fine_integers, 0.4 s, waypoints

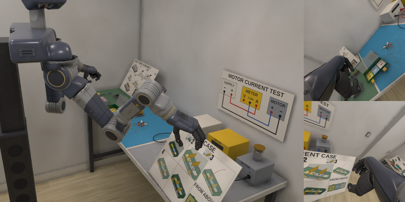R 448 -554 331, 18 0 -98, 81 -56 15, 40, tips 15 19 124, 21 75 125, 4 74 125, -12 75 122, -28 77 109. L 360 443 262, 26 22 -94, -97 4 -26, 12, tips 17 -28 106, 17 -66 108, 6 -43 74, -10 -41 66, -22 -39 59. Base. Camera -44 -1245 811, 41 84 -36, 90 -43 4
44778,-55426,33140,26868,14288,2478,4012,1468,1934,12423,2056,7460,12543,402,7432,12522,-1245,7498,12195,-2758,7732,10937,35957,44266,26243,-19676,19840,-373,1207,1694,-2759,10618,1728,-6620,10796,643,-4312,7443,-975,-4070,6564,-2154,-3908,5920,0,0,0

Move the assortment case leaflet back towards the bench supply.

54296,-49347,32738,24299,22028,-418,3971,1429,1946,12437,2054,7463,12540,404,7381,12537,-1249,7564,12191,-2751,7719,10937,35989,44270,26226,-19681,19839,-381,1252,1729,-2679,10692,1777,-6684,10807,642,-4320,7461,-997,-4025,6606,-2109,-3975,5857,17,11,0
